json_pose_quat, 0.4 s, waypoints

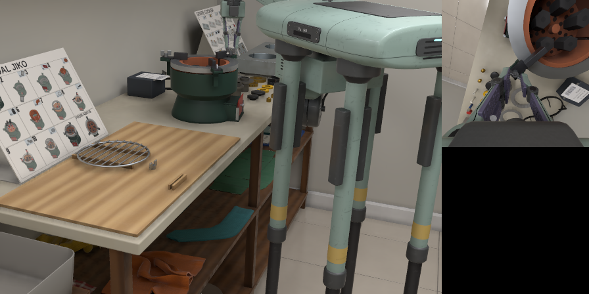R 777 -75 242, 0 0 -100, 39 92 0, 20. Base. Camera -1031 949 606, 82 -45 -35, -47 -88 3
{"arm": {"position": [0.777, -0.075, 0.242], "rotation": [0.001, -0.201, -0.980, 0.000], "gripper": 0.020}, "base": [0.000, 0.000, 0.000]}

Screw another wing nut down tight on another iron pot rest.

{"arm": {"position": [0.777, -0.075, 0.237], "rotation": [0.002, 0.150, -0.989, 0.000]}}
